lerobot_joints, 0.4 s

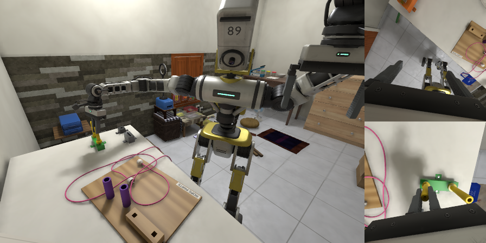R joints 131 101 -125 89 -97 85 -2, 339 -594 111, 17 -2 -99, -15 -99 0, 16. L joints 154 40 -127 88 -46 103 -143, 396 244 408, 0 0 -100, 0 -100 0, 110. Torso joints 377. Base. Camera 822 120 526, -82 -38 -43, -43 90 2
{"right_j1.pos": 130.7, "right_j2.pos": 101.4, "right_j3.pos": -124.8, "right_j4.pos": 88.9, "right_j5.pos": -97.2, "right_j6.pos": 85.4, "right_j7.pos": -1.8, "right_grip.pos": 14, "left_j1.pos": 153.9, "left_j2.pos": 39.7, "left_j3.pos": -127.0, "left_j4.pos": 87.7, "left_j5.pos": -45.6, "left_j6.pos": 102.7, "left_j7.pos": -142.9, "left_grip.pos": 100, "t1.pos": 376.6, "forward.pos": 0.0, "left.pos": 0.0, "turn_left.pos": 0.0}

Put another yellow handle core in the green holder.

{"right_j1.pos": 130.0, "right_j2.pos": 101.4, "right_j3.pos": -125.6, "right_j4.pos": 88.8, "right_j5.pos": -97.0, "right_j6.pos": 83.8, "right_j7.pos": -1.8, "right_grip.pos": 0, "left_j1.pos": 153.8, "left_j2.pos": 39.7, "left_j3.pos": -127.0, "left_j4.pos": 87.7, "left_j5.pos": -45.6, "left_j6.pos": 102.7, "left_j7.pos": -142.9, "left_grip.pos": 100, "t1.pos": 376.7, "forward.pos": -0.3, "left.pos": 0.0, "turn_left.pos": 0.0}
